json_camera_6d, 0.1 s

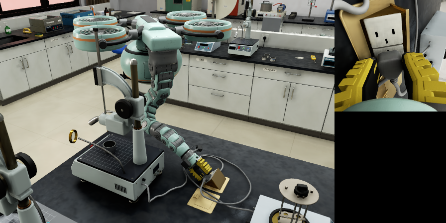R 168 281 1274, 68 70 -23, 47 -64 -61, 30. Camera 879, -1 -89 -46
{"arm": {"position": [0.168, 0.281, 1.274], "rotation": [0.572, -0.304, 0.762, 0.466, -0.644, -0.607], "gripper": 0.030}}

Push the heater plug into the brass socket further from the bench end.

{"arm": {"position": [0.171, 0.284, 1.274], "rotation": [0.573, -0.305, 0.761, 0.465, -0.643, -0.608], "gripper": 0.021}}
